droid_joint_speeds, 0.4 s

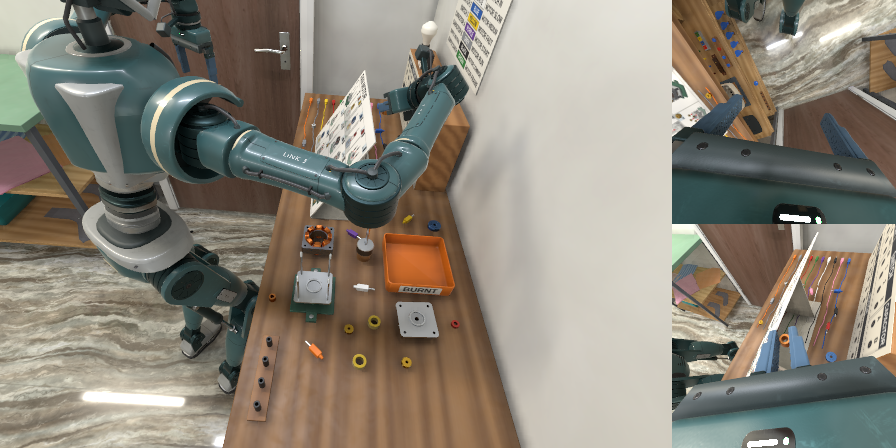R joints 84 83 -71 90 -45 72 -59, 474 -365 302, 36 73 -58, 90 -43 1, 15. L joints 106 47 -80 128 -67 101 -97, 317 155 275, 0 0 -100, 0 100 0, 110. Torso joints 430. Base. Camera -248 -698 687, 59 37 -72, 58 -81 7

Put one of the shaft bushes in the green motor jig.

[0.10, -0.20, -0.20, 0.20, 0.27, 0.36, -0.46, 0.94, 0.00, 0.00, 0.00, 0.00, 0.00, 0.00, 0.00, 0.00, 0.001, 0.000, 0.000, 0.000]
